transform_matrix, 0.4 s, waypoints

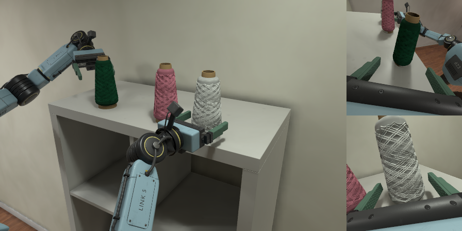R 578 -370 418, 99 9 5, 9 -100 1, 110. L 525 118 471, -20 -87 -46, -97 23 -2, 110. Camera 62 -820 701, 62 69 -37, 74 -67 0
right matrix: -0.048 0.091 0.995 0.578 0.003 -0.996 0.091 -0.370 0.999 0.007 0.047 0.418; gripper: 0.110
left matrix: -0.124 -0.973 -0.195 0.525 -0.439 0.230 -0.869 0.118 0.890 -0.022 -0.455 0.471; gripper: 0.110

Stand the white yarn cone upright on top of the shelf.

right matrix: -0.043 0.091 0.995 0.511 0.000 -0.996 0.092 -0.373 0.999 0.003 0.043 0.439
left matrix: -0.124 -0.973 -0.194 0.523 -0.439 0.229 -0.869 0.118 0.890 -0.023 -0.455 0.471
